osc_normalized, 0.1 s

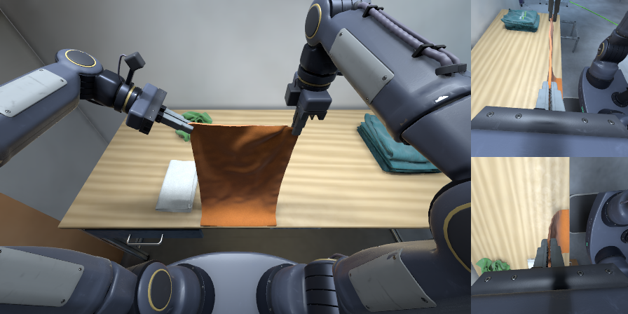R 390 -152 1207, 2 0 -100, -100 0 -2, 4. L 390 120 1213, 0 -82 -58, -100 1 0, 3. Base. Head 0 50. Camera 48 1 1508, 64 0 -77, 0 -100 0

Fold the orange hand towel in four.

[0.051, 0.002, -0.048, -0.001, -0.009, 0.000, 1.00, 0.051, -0.002, -0.047, 0.000, 0.000, 0.000, 1.00, 0.000, 0.000, 0.000, 0.000, 0.000]
